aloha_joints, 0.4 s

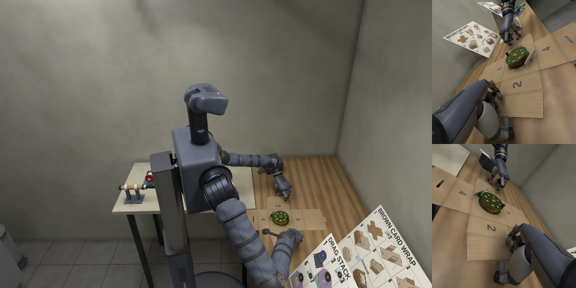R joints 20 46 -66 103 21 -28 23, 420 -114 2, 10 10 -99, 71 69 15, 25, tips 16 20 107, 16 74 108, 6 44 74, -10 40 66, -21 39 60. L joints 25 26 -25 63 79 -70 -84, 522 197 2, 2 -14 -99, -18 97 -14, 25, tips 16 -19 106, 17 -75 108, 6 -43 75, -10 -40 66, -21 -39 59. Torso joints 836. Base. Camera -97 -982 1192, 18 83 -52, 97 -25 -6
[0.439, 0.453, -0.445, 1.100, 1.378, -1.216, -1.463, 0.26, 0.016, -0.019, 0.106, 0.017, -0.075, 0.108, 0.006, -0.043, 0.075, -0.010, -0.040, 0.066, -0.021, -0.039, 0.059, 0.355, 0.800, -1.154, 1.799, 0.371, -0.487, 0.408, 0.26, 0.016, 0.020, 0.107, 0.016, 0.074, 0.108, 0.006, 0.044, 0.074, -0.010, 0.040, 0.066, -0.021, 0.039, 0.060, 0.836, 0.000, 0.000, 0.000]

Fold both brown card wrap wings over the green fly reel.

[0.440, 0.446, -0.447, 1.083, 1.376, -1.208, -1.476, 0.26, 0.016, -0.019, 0.106, 0.016, -0.075, 0.108, 0.006, -0.043, 0.075, -0.010, -0.041, 0.066, -0.021, -0.039, 0.059, 0.354, 0.789, -1.156, 1.781, 0.368, -0.479, 0.405, 0.26, 0.016, 0.020, 0.107, 0.016, 0.074, 0.108, 0.006, 0.044, 0.075, -0.010, 0.040, 0.067, -0.021, 0.039, 0.060, 0.836, 0.000, 0.000, 0.000]
